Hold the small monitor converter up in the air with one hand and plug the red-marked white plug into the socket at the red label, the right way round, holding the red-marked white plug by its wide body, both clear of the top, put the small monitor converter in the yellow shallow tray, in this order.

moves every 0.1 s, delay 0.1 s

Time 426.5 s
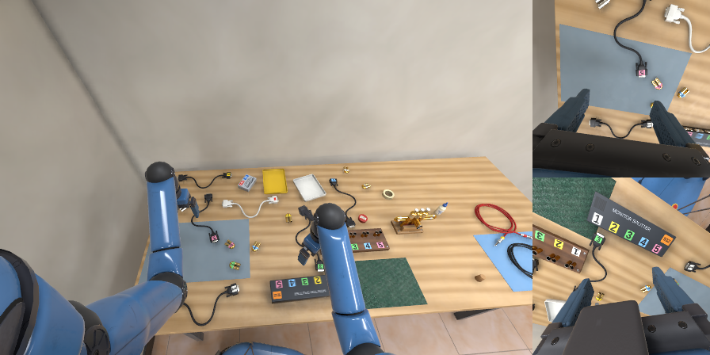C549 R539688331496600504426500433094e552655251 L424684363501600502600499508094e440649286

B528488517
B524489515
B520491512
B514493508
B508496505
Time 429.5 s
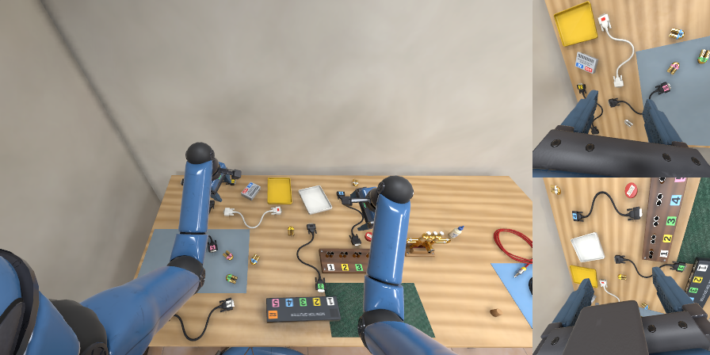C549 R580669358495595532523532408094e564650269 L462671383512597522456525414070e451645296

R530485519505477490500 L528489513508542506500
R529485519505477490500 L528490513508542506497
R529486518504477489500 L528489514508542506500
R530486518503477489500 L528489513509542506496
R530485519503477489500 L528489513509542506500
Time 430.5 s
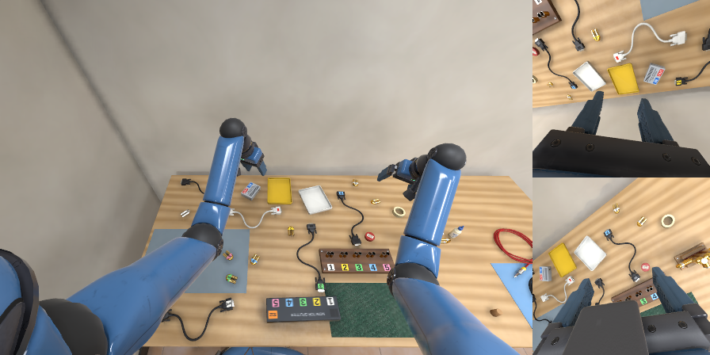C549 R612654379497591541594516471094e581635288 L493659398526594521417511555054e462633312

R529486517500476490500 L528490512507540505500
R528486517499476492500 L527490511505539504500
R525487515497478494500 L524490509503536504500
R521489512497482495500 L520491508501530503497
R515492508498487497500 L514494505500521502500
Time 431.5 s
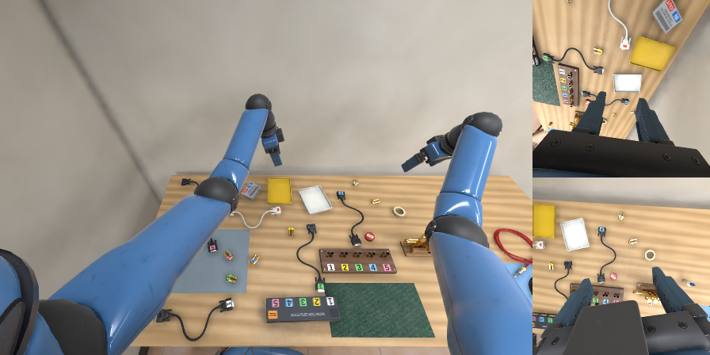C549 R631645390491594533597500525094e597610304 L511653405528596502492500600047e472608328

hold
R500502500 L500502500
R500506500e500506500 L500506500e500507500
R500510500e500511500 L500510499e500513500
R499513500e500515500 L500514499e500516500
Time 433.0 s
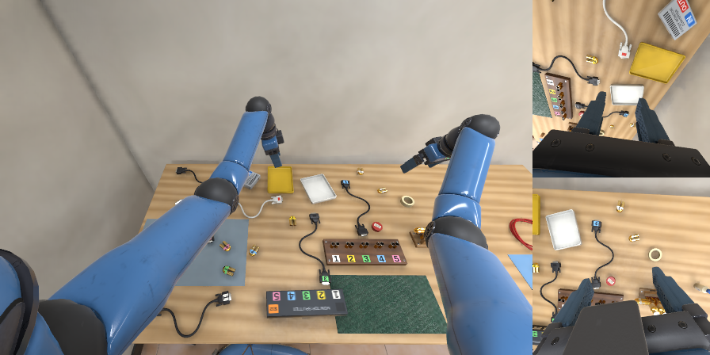C549 R631646390491594533597500525094e597610303 L511655405528596502492500600047e472608328

R500520500e500520500 L500520500e500521500
R500521500e500521500 L500521500e500521500
R500520499e500521500 L500520499e500522500
R500520499e500521500 L500520499e500521500
R500519500e500520500 L500519500e500520500
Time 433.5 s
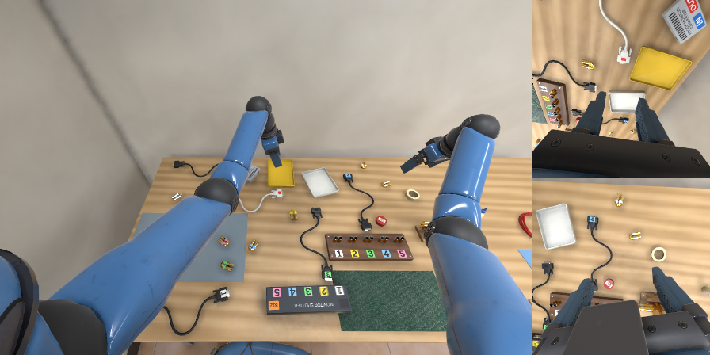C549 R631646390492594533597500525094e597610303 L511654405528596502492500600047e472608328

R500520500e500520500 L500520500e500521500
R500520500e500521500 L499521500e500521500
R499521500e500521500 L499521499e500522500
R499520500e500521500 L500520500e500521500
R500521499e500521500 L500521500e500521500
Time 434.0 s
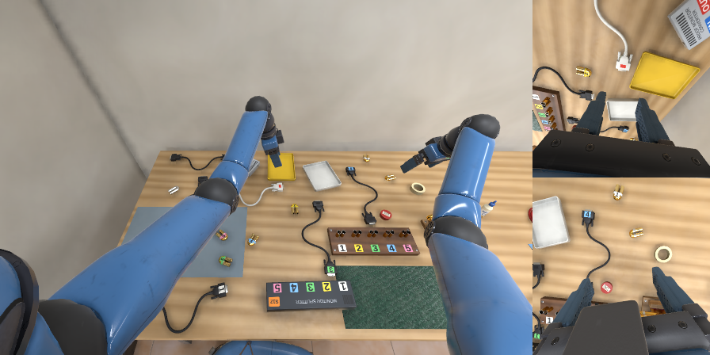C549 R631646390491594533597500525094e597609303 L511654405528596502492500600047e472608328

R500520499e500520500 L500520499e500521500
R500520500e500520500 L500520499e500520500
R500519500e500519500 L500519500e500520500
R500519500e500520500 L500519500e500520500
R500519500e500520500 L500519500e500520500
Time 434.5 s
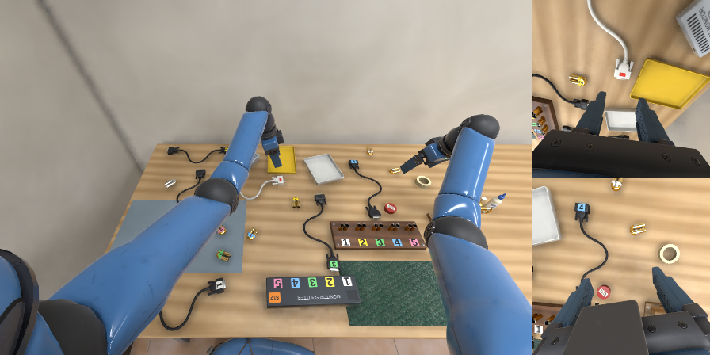C549 R631647390491594533597500525094e596610303 L511655405528596502492500600047e472608328

R500519499e500520500 L500519500e500520500
R500516499e500519500 L500517500e500520500
R500513500e501517501 L500513499e500519500
R500508500e500511501 L500508499e500513500
R499504499 L500504500e500505500
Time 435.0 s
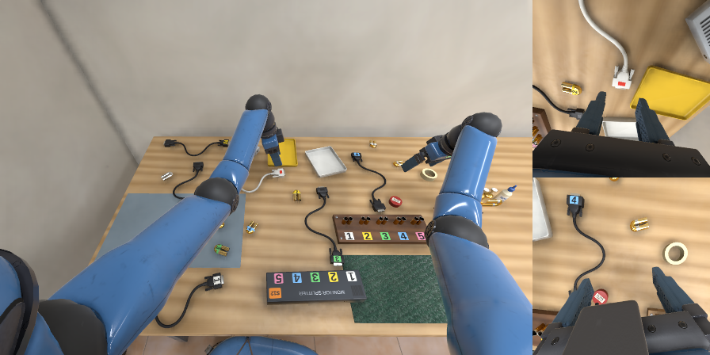C549 R631645390492594533597500525094e597609303 L511653405528596502492500600047e472608328

hold
hold
R500500500
hold
hold
L500503500
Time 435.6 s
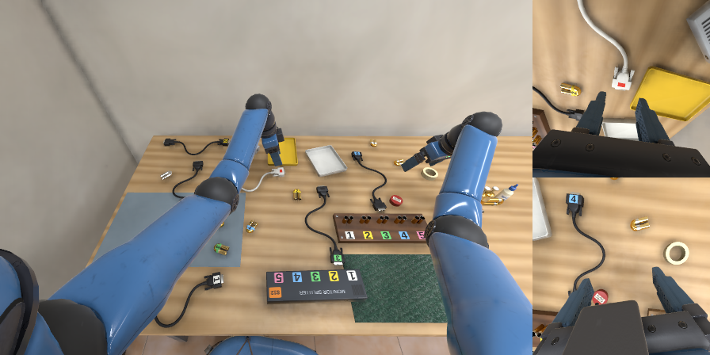C549 R631645390492594533597500525094e597610304 L511653405528596502492500600047e472608328

L501508499
L502516499
L504525500500500501500
L504528500
L504525500
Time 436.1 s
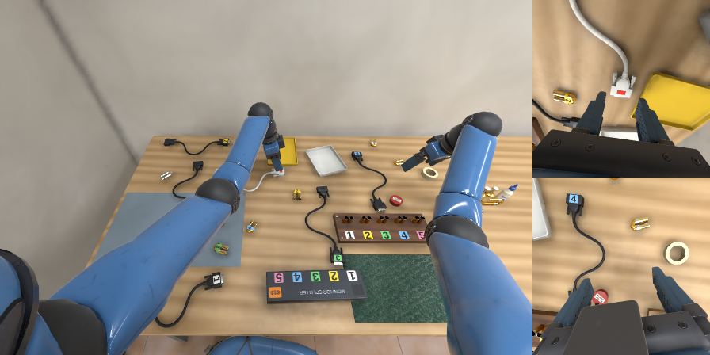C549 R631645390492594533597500525094e597610304 L513662405528596502492500600047e473609328

L503520500
L502515500
L501510500
L501506500
L500503500
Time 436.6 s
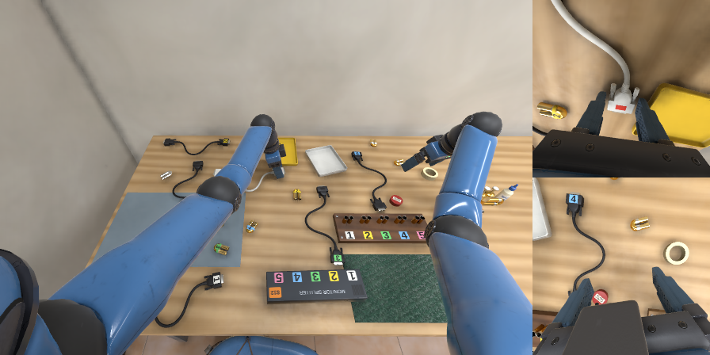C549 R631645390492594533597500525094e597610304 L514671405528596502492500600047e474607328

L500501500
hold
hold
L500500500500500500460
L500500500500500500460
L500499500500500500460
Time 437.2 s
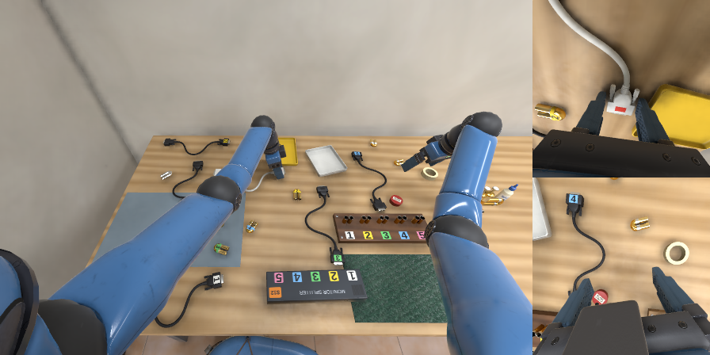C549 R631645390492594533597500525094e597610304 L514671405528596502492500600047e474607328

hold
L499500500500500500460
hold
L500499500
L500495499
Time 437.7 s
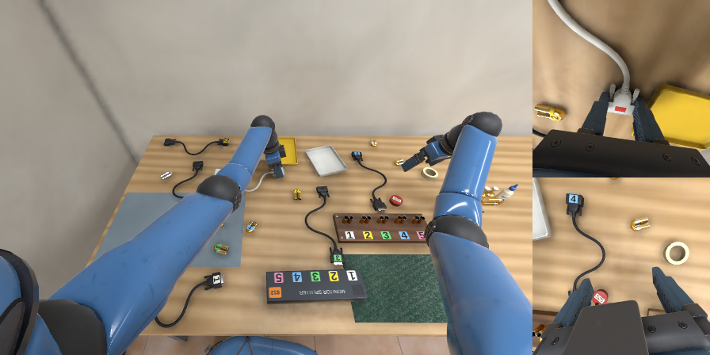C549 R631645390492594533597500525094e597610304 L514671406528596502492500600039e474607328

L500488499
L498479500501501501500
L496469501503501501500
L493462500506500502500
L490457500508500503500
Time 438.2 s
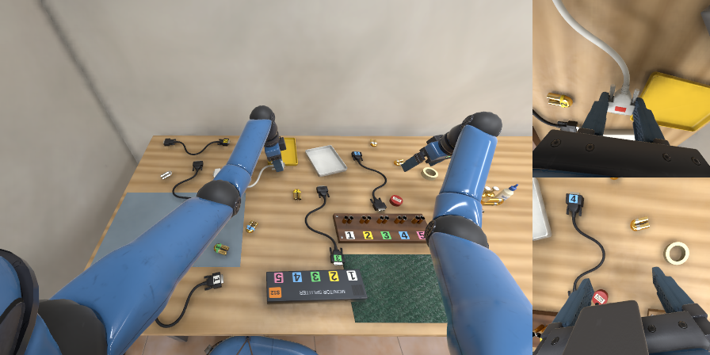C549 R631645390491594533597500525094e597610304 L513660406527596506493496600039e473609327

L488454501509500504500
L486453502510500504500
L484455502511500504500
L481458502511500505500
L475466501509500505500
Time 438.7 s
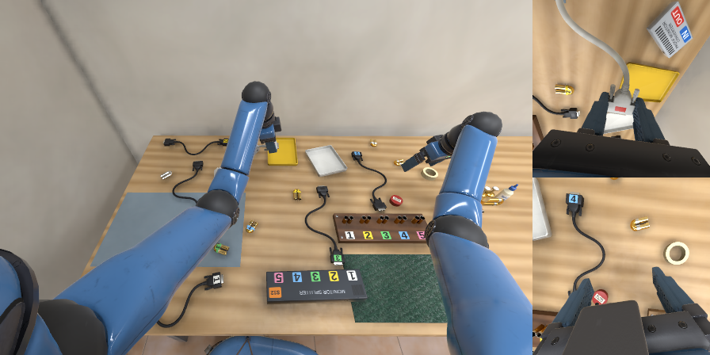C549 R631645390491594533597500525094e597610304 L505635407520595525494476597039e472615324

L467475500508501505500
L459485499507501506500
L453493498506500507500
L450496498506500506500
L449498497506500506500
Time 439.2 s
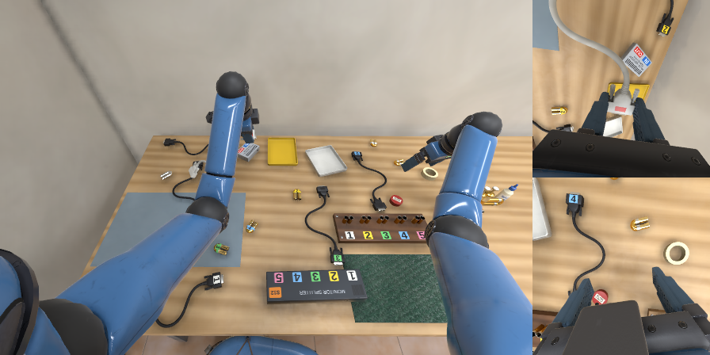C549 R631645390491594533597500525094e597610304 L484625406510592538498462592039e466620322

L449498497505500507500
L450497498505500507500
L449497498506500506500
L449498498506500506500
L449497498505500506500
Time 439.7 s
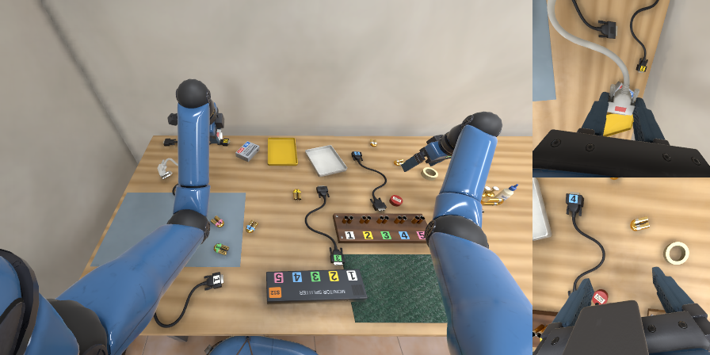C549 R631645390491594533597500525094e597610304 L455624405501588548503452588039e453627318

L450497497505500506500
L456497497505500506500
L464498498504500505500
L474498499503500504500
L484499499502499502500
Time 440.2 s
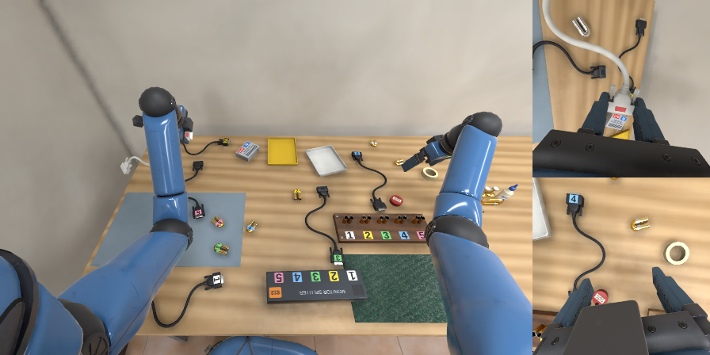C549 R631645390492594533597500525094e597610304 L432623404493583556508445583039e443630315

L493499499501499501500
hold
hold
hold
hold
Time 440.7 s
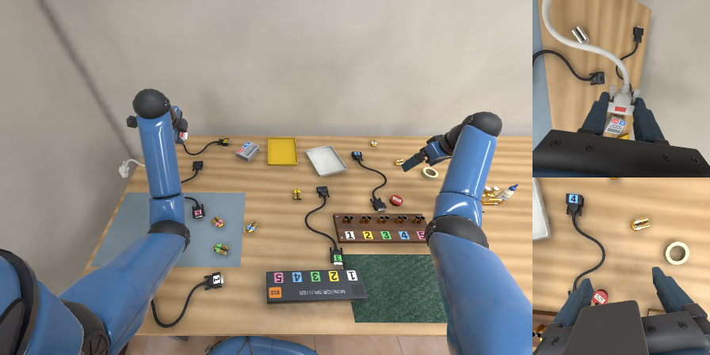C549 R631645390492594533597500525094e597610304 L429623404491582557508444582039e441631314

hold
hold
hold
hold
hold
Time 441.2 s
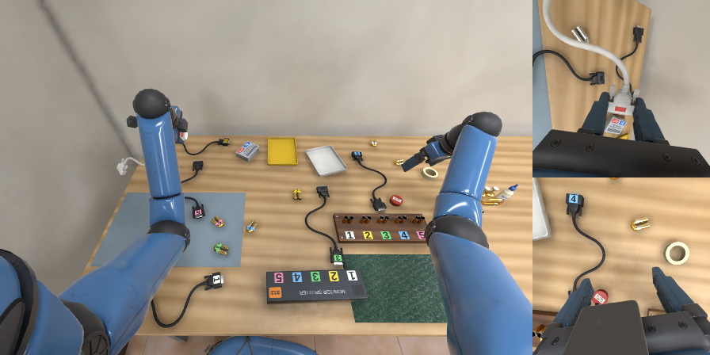C549 R631645390492594533597500525094e597610304 L429623404491582557508444582039e441631314

hold
hold
hold
hold
hold
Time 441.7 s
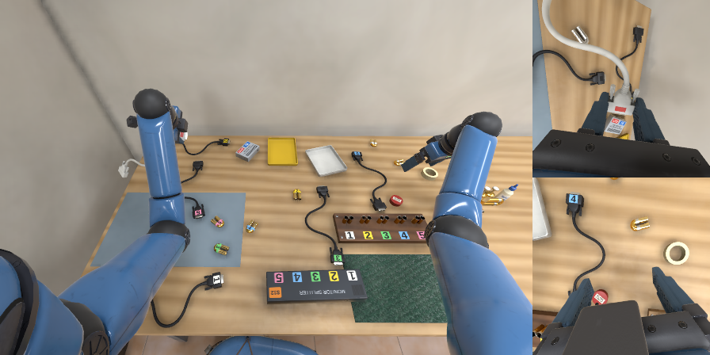C549 R631645390492594533597500525094e597610304 L429623404491582557508444582039e441631314

hold
hold
hold
hold
hold
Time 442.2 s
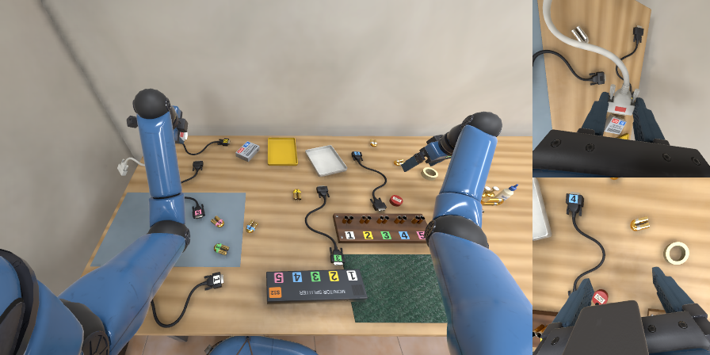C549 R631645390492594533597500525094e597610304 L429623404491582557508444582039e441631314

hold
hold
hold
hold
hold
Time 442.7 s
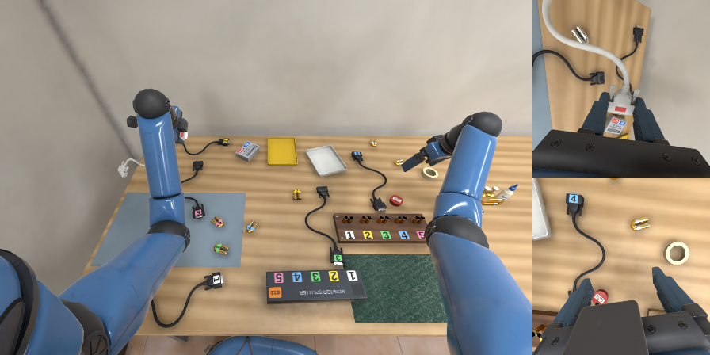C549 R631645390492594533597500525094e597610304 L429623404491582557508444582039e441631314

hold
hold
hold
hold
hold
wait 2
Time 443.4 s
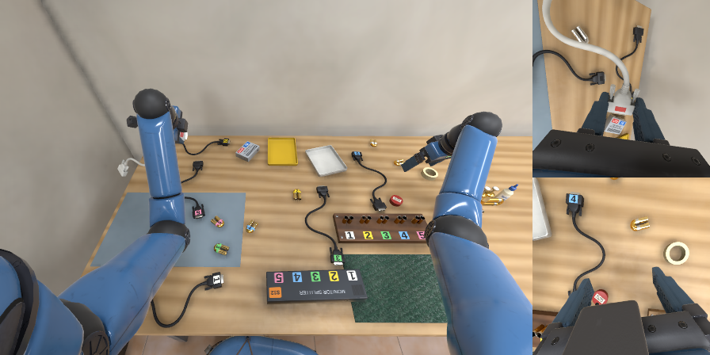C549 R631645390492594533597500525094e597610304 L429623404491582557508444582039e441631314

hold
hold
L500499500
L501499500 B500500501
L503500501500501501500 B500500502
L504500502 B500500503
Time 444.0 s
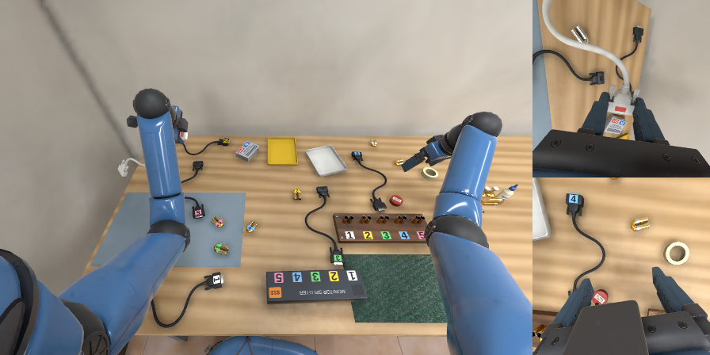C549 R631645390492594533597500525094e597610304 L429623404491582557508444582039e441631314

L506499502500501500500 B500500504
L508499502500501500500 B500500506
L509499503500502500500 B500500507
L510499504 B500500508
L512499504500502500500 B500500509
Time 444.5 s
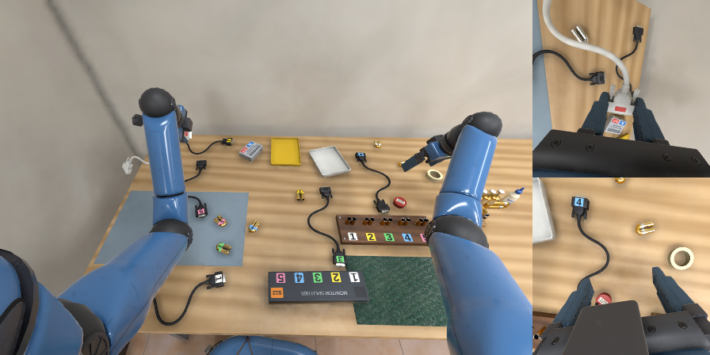C549 R631645390492594533597500525094e597610304 L433623405492582557511444582039e443630315

L514500504500502500500 B500500511
L515500504500503500500 B500500512
L516499505500503501500 B500500512
L518499505500503501500 B500500513
L519499505500503500500 B500500515
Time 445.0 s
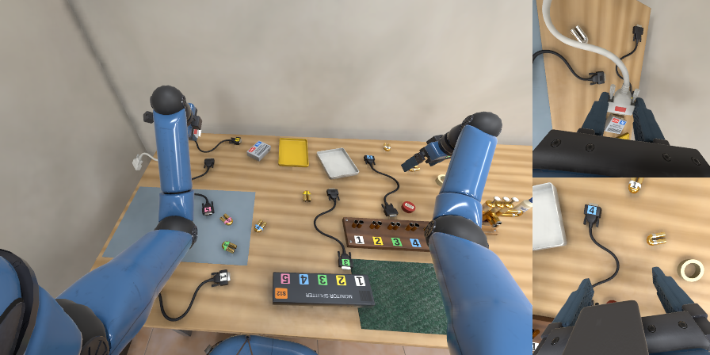C549 R631645390492594533597500525094e597610304 L440623408495582557514444582039e446629316

L520499506501503500500 B500500516
L522500506501503500500 B500500516
L522500505500503500500 B500500517
L524499505500504500500 B500500518
L525499506500504500500 B500500519
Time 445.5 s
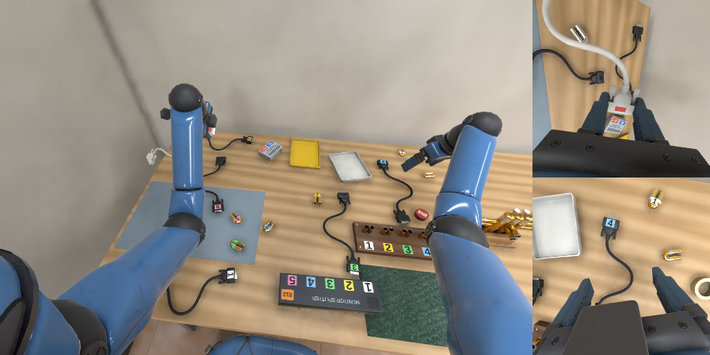C549 R631645390492594533597500525094e597610304 L452623411498582557519444581039e451628317

L526499505500504500500 B500500520
L527499505500504500500 B500500521
L528499505500505500500 B500500521
L529499504500505500500 B500500521
L530499504500504500500 B500500522
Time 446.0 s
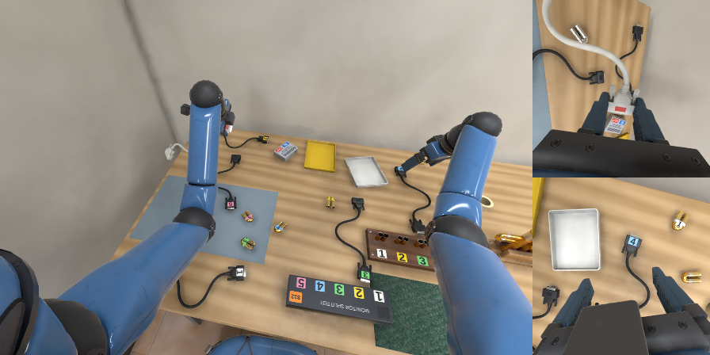C549 R631645390492594533597500525094e597610304 L467623414503582557525444579039e458625319

L531499504501504500500 B500500523
L531499503501505501500 B500500523
L532500502500505501500 B500500523
L532499502500505500500 B500500524
L532499501500505500500 B500500524
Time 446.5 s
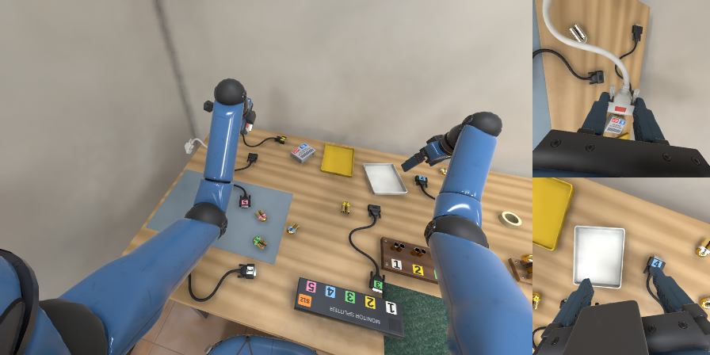C549 R631645390492594533597500525094e597610304 L484623417507582557532444576039e465622320

L533499501500505500500 B500500524
L534499500500505500500 B500500524
L533499499500505500500 B500500525
L533499499501505500500 B500500525
L533499498501505500500 B500500524
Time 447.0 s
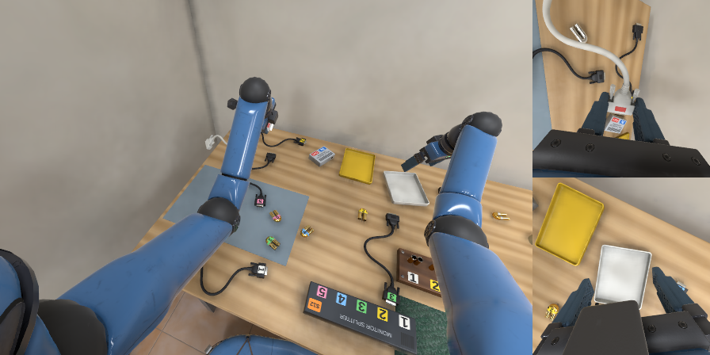C549 R631645390492594533597500525094e597610304 L503623417513582556539444573039e473618321

L533499497500505500500 B500500524
L533499497500505500500 B500500524
L532500496500505500500 B500500524
L531499496500505500500 B500500523
L531498495500505500500 B500500524
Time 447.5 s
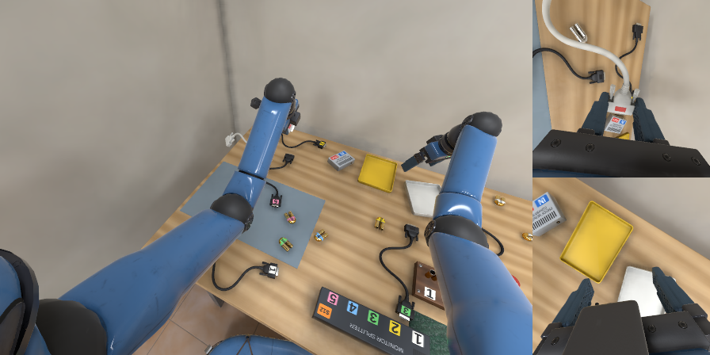C549 R631645390492594533597500525094e597610304 L521623416518582554546444569039e481614321

L530499495500505500500 B500500523
L530499495501505500500 B500500522
L530499494500504500500 B500500522
L528499493500504500500 B500500521
L527499493500504500500 B500500521
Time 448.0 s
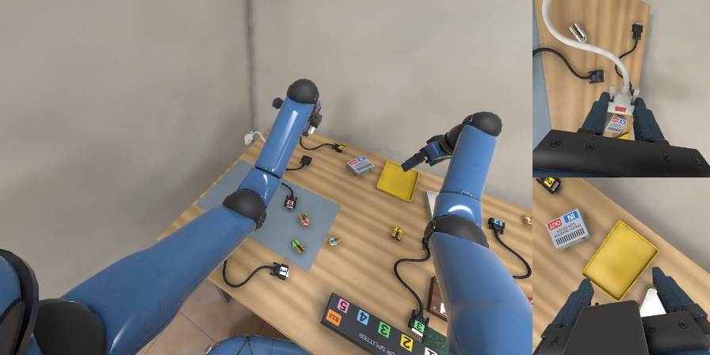C549 R631645390492594533597500525094e597610304 L538623413523582552552444565039e489609320

L526500493500504500500 B500500520
L525499493501504500500 B500500519
L523499493501504500500 B500500518
L523499493500504500500 B500500518
L522499493500504500500 B500500517
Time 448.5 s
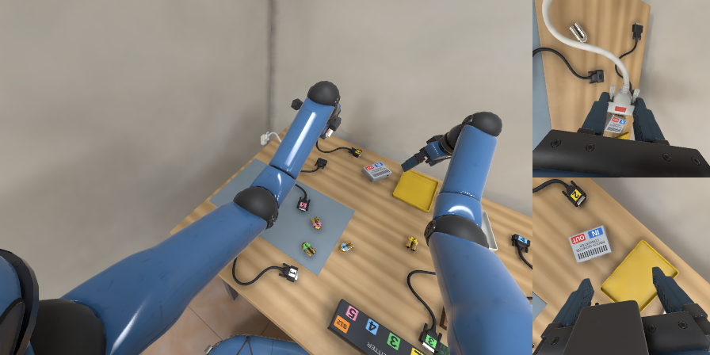C549 R631645390492594533597500525094e597610304 L553623410527582551557444560039e495605319

L520499493500503500500 B500500516
L518499493500503500500 B500500515
L517499493500503500500 B500500514
L517499494501502500500 B500500513
L515499494501502500500 B500500512
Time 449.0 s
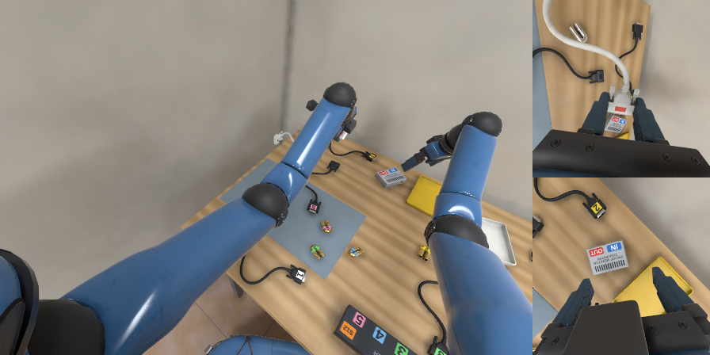C549 R631645390492594533597500525094e597610304 L564623406531582548561444557039e500601318

L513499494500502500500 B500500510
L512499495500502500500 B500500509
L511499496500502501500 B500500509
L508499496 B500500508
L507499496500501500500 B500500506
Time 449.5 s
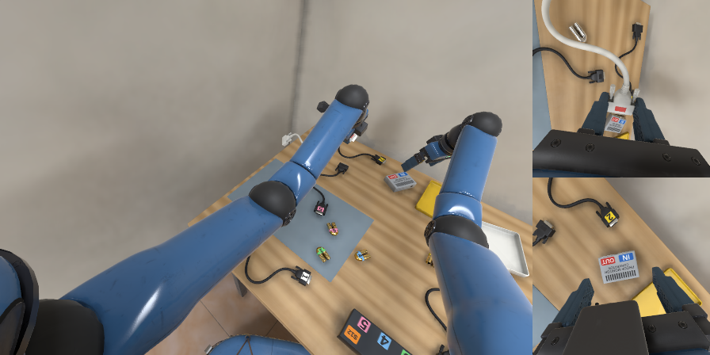C549 R631645390492594533597500525094e597610304 L571623404532582547563444554039e504598317

L506499497 B500500504
L505499498501501500500 B500500504
L503499498
hold
hold
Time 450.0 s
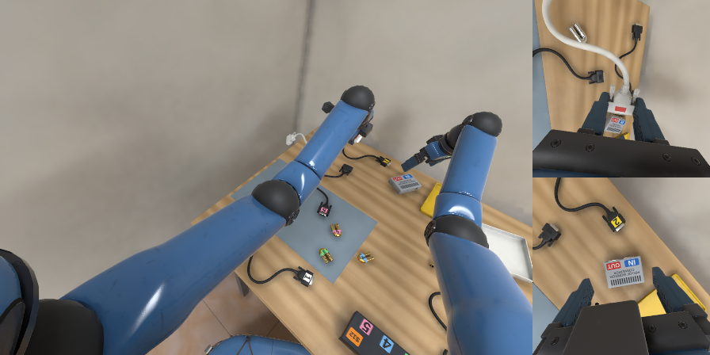C549 R631645390492594533597500525094e597610304 L574623402533582547563444553039e505597316

hold
hold
hold
hold
hold
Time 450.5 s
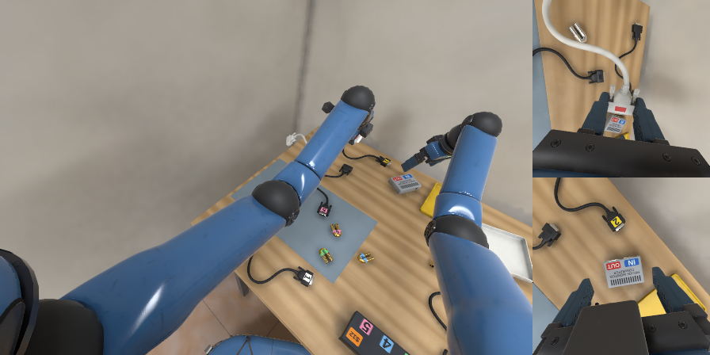C549 R631645390492594533597500525094e597610304 L574623402533582547563444553039e505597316

hold
hold
hold
hold
hold
